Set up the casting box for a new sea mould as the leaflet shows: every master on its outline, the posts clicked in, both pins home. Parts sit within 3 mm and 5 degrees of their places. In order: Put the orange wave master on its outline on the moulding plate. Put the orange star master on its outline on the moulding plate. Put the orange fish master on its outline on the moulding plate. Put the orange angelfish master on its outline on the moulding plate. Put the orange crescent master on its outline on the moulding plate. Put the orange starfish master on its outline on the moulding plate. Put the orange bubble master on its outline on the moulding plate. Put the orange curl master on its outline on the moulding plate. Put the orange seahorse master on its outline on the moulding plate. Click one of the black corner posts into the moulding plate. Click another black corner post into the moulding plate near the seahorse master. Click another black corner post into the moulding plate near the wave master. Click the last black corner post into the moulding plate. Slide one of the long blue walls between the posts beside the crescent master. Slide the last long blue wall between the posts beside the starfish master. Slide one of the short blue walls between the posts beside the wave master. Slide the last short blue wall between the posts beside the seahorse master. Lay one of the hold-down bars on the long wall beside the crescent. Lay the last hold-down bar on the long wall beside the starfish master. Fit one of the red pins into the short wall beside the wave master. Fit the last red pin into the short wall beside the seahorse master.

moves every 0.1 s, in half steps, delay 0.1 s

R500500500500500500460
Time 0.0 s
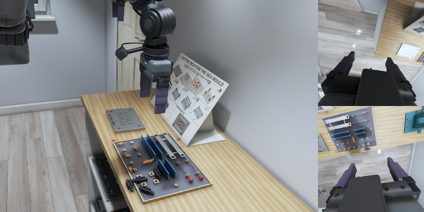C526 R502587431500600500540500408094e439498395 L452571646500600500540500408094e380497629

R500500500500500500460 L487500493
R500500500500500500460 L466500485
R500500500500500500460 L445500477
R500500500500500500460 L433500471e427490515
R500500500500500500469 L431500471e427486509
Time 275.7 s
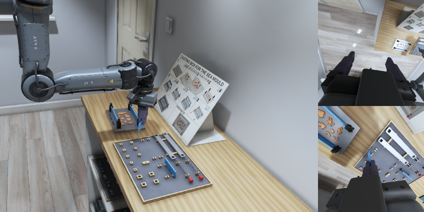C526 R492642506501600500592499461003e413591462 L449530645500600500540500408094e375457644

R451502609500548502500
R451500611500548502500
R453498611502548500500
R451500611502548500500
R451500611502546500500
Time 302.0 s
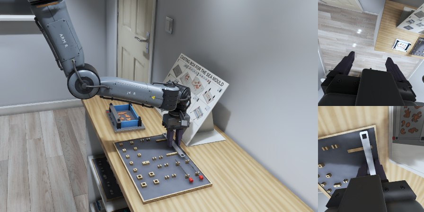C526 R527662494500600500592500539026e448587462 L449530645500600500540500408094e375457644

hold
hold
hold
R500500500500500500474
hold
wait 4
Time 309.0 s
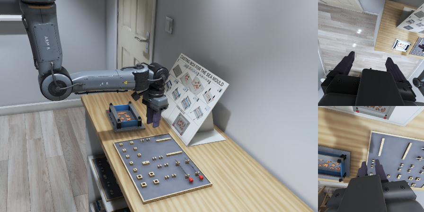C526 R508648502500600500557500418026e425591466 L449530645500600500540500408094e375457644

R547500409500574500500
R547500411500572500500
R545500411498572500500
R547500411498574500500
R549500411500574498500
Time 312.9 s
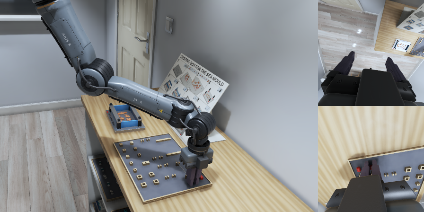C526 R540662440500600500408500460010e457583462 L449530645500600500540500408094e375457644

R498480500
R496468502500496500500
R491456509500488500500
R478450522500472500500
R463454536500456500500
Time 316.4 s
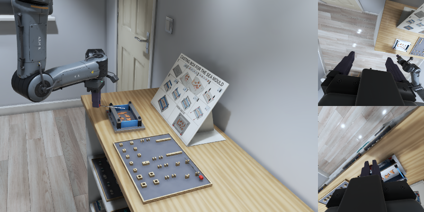C526 R440646542500600500499500600010e410591464 L449530645500600500540500408094e375457644

R462502540500452500500
R476504524500470500500
R487504513500484502500
R494506505
R500508500
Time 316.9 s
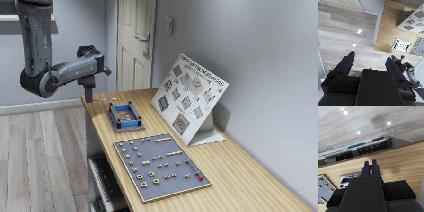C526 R432647550500600500467500594010e412591470 L449530645500600500540500408094e375457644

R502508498
R500506500
hold
R500502500
R500502500
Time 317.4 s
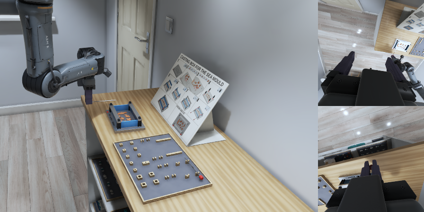C526 R432649549500600500467500594010e414591469 L449530645500600500540500408094e375457644

hold
hold
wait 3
R483502494
R469502489
R462502486
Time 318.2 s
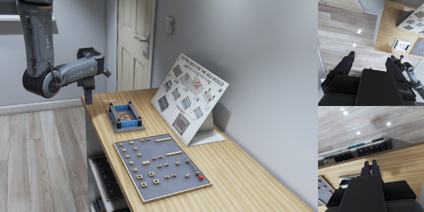C526 R429649549500600500467500594010e414591467 L449530645500600500540500408094e375457644

R466502485
R469506487500498500500
R473512489
R483518496
R496520500
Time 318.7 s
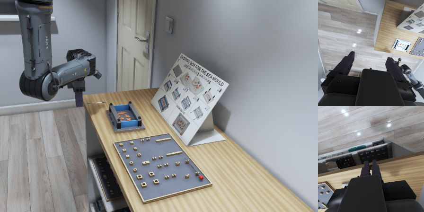C526 R421651545500600500466500594010e416591463 L449530645500600500540500408094e375457644

R506514501
R510508503
R513502505
R511500505
R508500503
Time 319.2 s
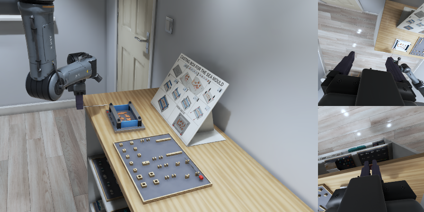C526 R423654546500600500466500594010e419592464 L449530645500600500540500408094e375457644

R510500503
R513500505
R513500505
R519498506
R527498509
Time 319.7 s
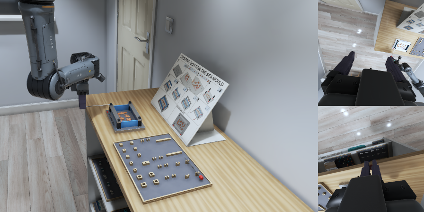C526 R426654547500600500466500594010e419592465 L449530645500600500540500408094e375457644

R533500513
R535500513
R531500511
R525500510
R513500505
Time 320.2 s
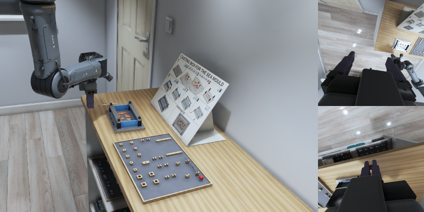C526 R434654550500600500466500594010e421591469 L449530645500600500540500408094e375457644

hold
R500500500
hold
hold
hold
R515498507
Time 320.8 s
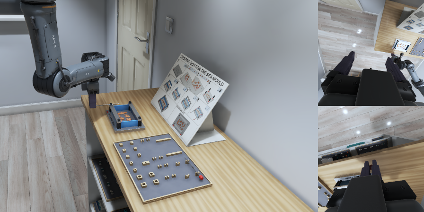C526 R436654551500600500466500594010e422591470 L449530645500600500540500408094e375457644

R529498511
R535500513
R529500511502500500500
R523498508
R517500504
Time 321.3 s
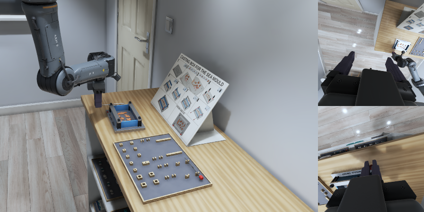C526 R443654553500600500466499594010e425591473 L449530645500600500540500408094e375457644

R513500505
R513500505
R513500505
R515500505
R515500507
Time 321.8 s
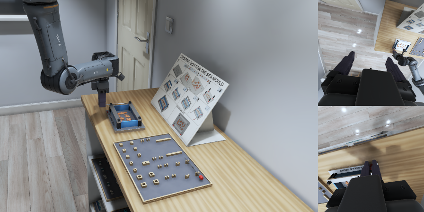C526 R447654555500600501466499594010e427590475 L449530645500600500540500408094e375457644

R515500507
R515500505
R510500503
R506500501
hold
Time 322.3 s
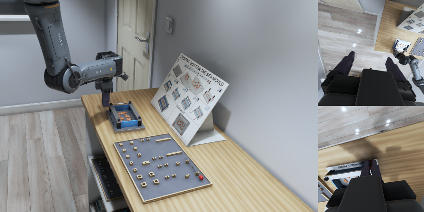C526 R450654556500600501466499594010e429590477 L449530645500600500540500408094e375457644

hold
R502500502
R504500502
hold
hold
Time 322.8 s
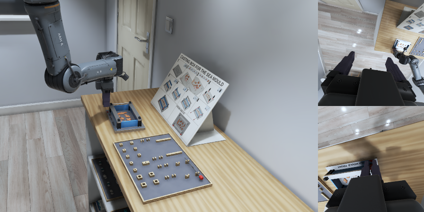C526 R450654556499600500466499594010e429590477 L449530645500600500540500408094e375457644

R502500502500500500510
R502500500
hold
hold
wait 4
R500490500
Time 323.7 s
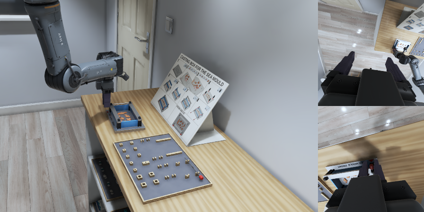C526 R451654556500600500466499594020e429590477 L449530645500600500540500408094e375457644

R500480500
R500474500500502498500
R504474496500508498500
R515482484500520500500
R525490471500534500500
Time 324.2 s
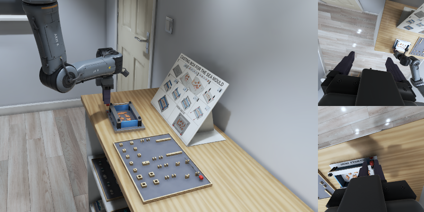C526 R451648555500600501471499596020e422590478 L449530645500600500540500408094e375457644

R538498456498552500500
R549500445500564500500
R554500438500572500500
R556500434500576500500
R556500436500576500500
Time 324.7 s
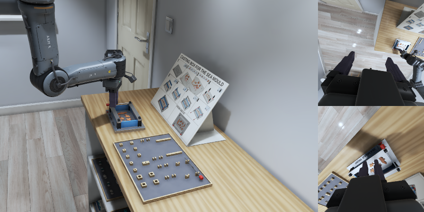C526 R464648541500600500528500596020e417591470 L449530645500600500540500408094e375457644

R558500438500576500500
R558500436500576500500
R556500436498576498500
R556500436498578498500
R558500436500576500500
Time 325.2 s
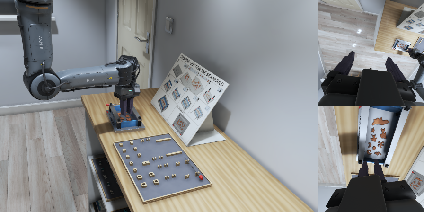C526 R480648523500600500586500552020e414591465 L449530645500600500540500408094e375457644

R556500436500576500500
R556500436498576500500
R558500436498576498500
R558500436500576498500
R556500436500576500500
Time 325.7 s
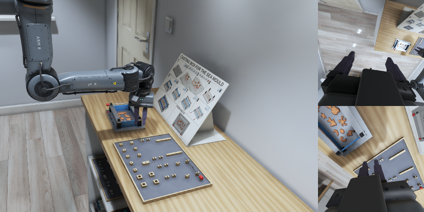C526 R496648505500600500598500480020e417592465 L449530645500600500540500408094e375457644

R556500438500576500500
R556498436498576498500
R556500434498576500500
R558500436500576500500
R558498438500576498500
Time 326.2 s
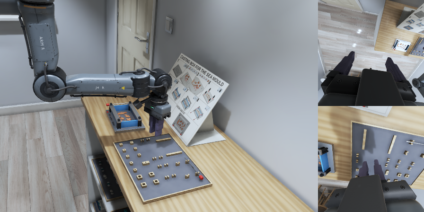C526 R511648487499600500558501419020e425591465 L449530645500600500540500408094e375457644

R556500434498576498500
R556500434498576500500
R558498438500576500500
R558498438500576500500
R556502436500574500500
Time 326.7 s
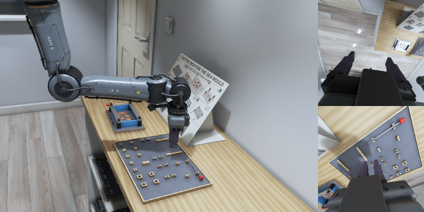C526 R527648469500600500487500401020e439589464 L449530645500600500540500408094e375457644

R556504434498574498500
R556508436498576498500
R556512438500576500500
R553516442500570500500
R545518449498560500500
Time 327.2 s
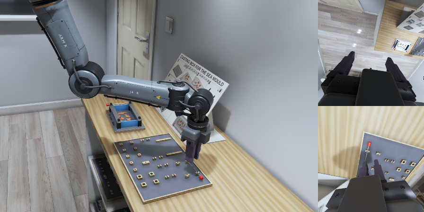C526 R543650451499600501424500435020e457583463 L449530645500600500540500408094e375457644

R530518463498544500500
R520516478500526498500
R509518489500512498500
R504514496
R500510498
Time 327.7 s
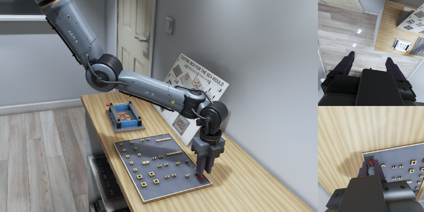C526 R549655444500600500408500460020e465578462 L449530645500600500540500408094e375457644

R500506500500500500500
hold
hold
R500500500
hold
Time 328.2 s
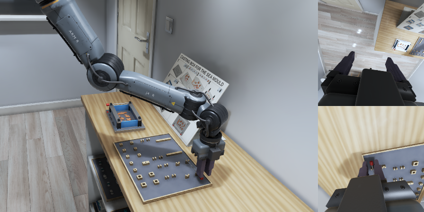C526 R549656444500600500408500460020e465578462 L449530645500600500540500408094e375457644

R500502500
R500512500
R500520502
R500520502
R502518500
R500514500
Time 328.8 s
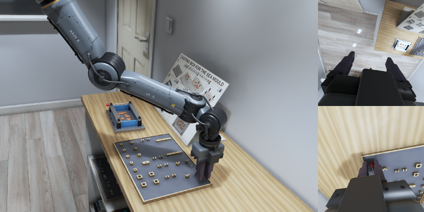C526 R549660444500600500408500460020e467577463 L449530645500600500540500408094e375457644

R500512500
hold
hold
hold
R500500500498500500500
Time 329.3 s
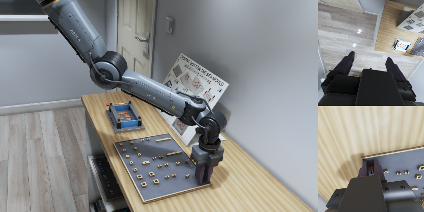C526 R549662444500600500408500460020e468576463 L449530645500600500540500408094e375457644

hold
hold
R500500500500500500480
hold
hold
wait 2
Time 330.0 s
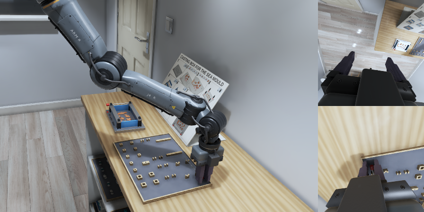C526 R549662444500600499408500460011e468576463 L449530645500600500540500408094e375457644

hold
hold
hold
R500492500
R498480500
R494466503500496500500
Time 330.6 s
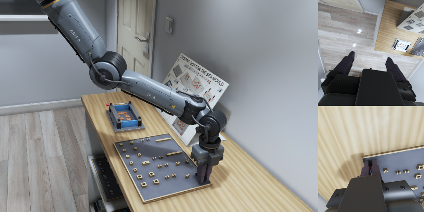C526 R550661444500600499408500460010e468577463 L449530645500600500540500408094e375457644

R490456505500488500500
R479452512500472500500
R466454521500456500500
R453466531500442502500
R445476538500432502500
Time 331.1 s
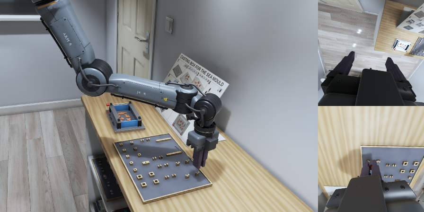C526 R542648449501600499426500433010e454584461 L449530645500600500540500408094e375457644

R441488538502426502500
R439498538502424502500
R441502538500424500500
R441502538500424500500
R441502538500426500500
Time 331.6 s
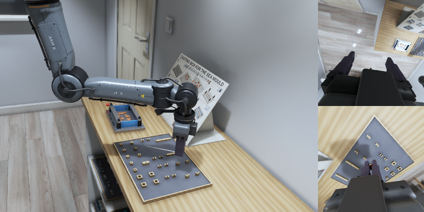C526 R526646460501600500489500401010e435590462 L449530645500600500540500408094e375457644

R442500540500426500500
R442500540500426502500
R443500538500426502500
R443500538502426502500
R441502538502426500500
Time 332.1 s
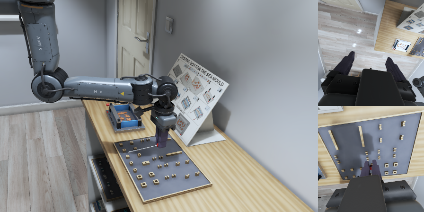C526 R510646470500600500558500418010e419592464 L449530645500600500540500408094e375457644

R441502538500426500500
R441500538500426500500
R443500538500426500500
R441502538500426502500
R441500538500426502500
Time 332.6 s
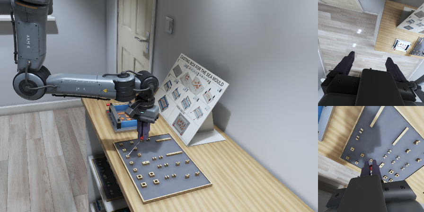C526 R493646481500600500597500478010e406590465 L449530645500600500540500408094e375457644

R441500538500426500500
R441502538500426500500
R441500538500426502500
R443500538502426502500
R443500538502426502500
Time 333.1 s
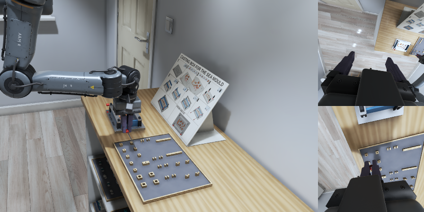C526 R477646492500600500588500548010e396588462 L449530645500600500540500408094e375457644

R441500538500426500500
R441500538500426500500
R441502538500426502500
R442502540500426502500
R443500538500426500500
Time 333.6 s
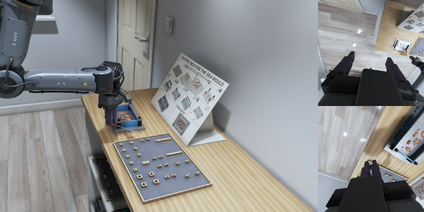C526 R462646502500600500540500591010e392587457 L449530645500600500540500408094e375457644

R443500536500428500500
R445500536500432502500
R451502533500438502500
R464504526500454502500
R477504514500468500500e510500483
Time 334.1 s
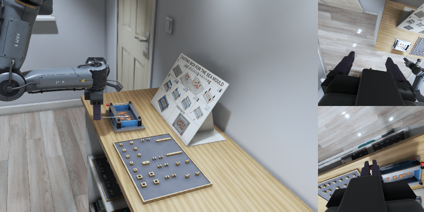C526 R447647512500600499474501596010e394587452 L449530645500600500540500408094e375457644

R487504507502484500500e512500481
R494506503502494500500e511500487
R500508502e509500493
R500508500e507500493
R500506500e507500493
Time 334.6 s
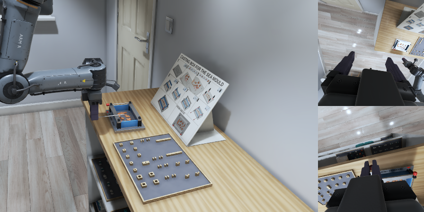C526 R445648513500600500466500594010e397587448 L449530645500600500540500408094e375457644

R500504500e506500495
R500502500e504500496
R500502500e504498498
Re502498500
hold
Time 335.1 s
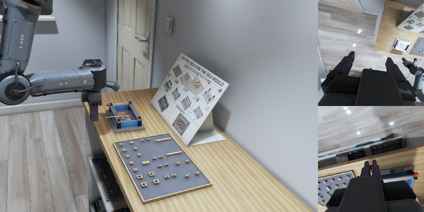C526 R445649513500600500466500594010e399588447 L449530645500600500540500408094e375457644

hold
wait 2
R485500493
R469502489
R462502484
R464502485
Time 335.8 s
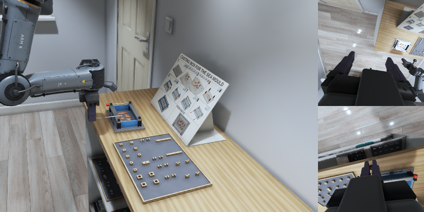C526 R441649511500600500466500594010e400586441 L449530645500600500540500408094e375457644

R467506487500502502500
R473512491
R485518495
R498522496
R504516500
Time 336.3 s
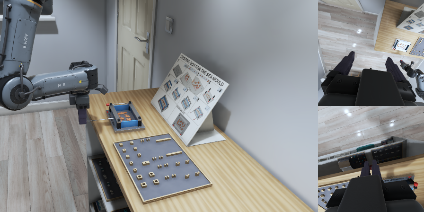C526 R434652509500600500467500594010e409585432 L449530645500600500540500408094e375457644

R508506503
R511502505
R511500505
R510500503
R510500503
